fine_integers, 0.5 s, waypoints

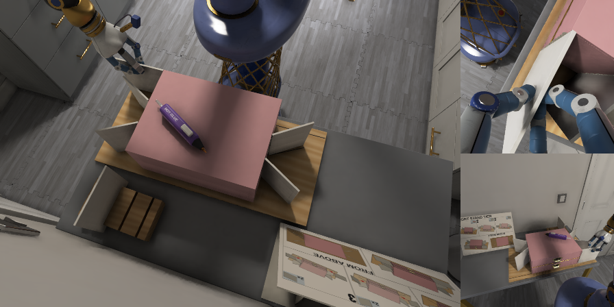R 387 -148 137, -7 41 -91, 99 11 -3, 0, tips 0 -10 146, 5 4 145, -5 4 144. Base. Camera 756 322 807, -32 -18 -93, -40 92 -4
38716,-14844,13677,-18674,-20655,-3761,0,0,-1041,14598,548,439,14469,-489,440,14445,0,0,0

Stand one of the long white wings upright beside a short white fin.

38811,-15178,13747,-18684,-20653,-3783,66,0,-1141,14598,692,454,14488,-574,453,14447,0,0,0
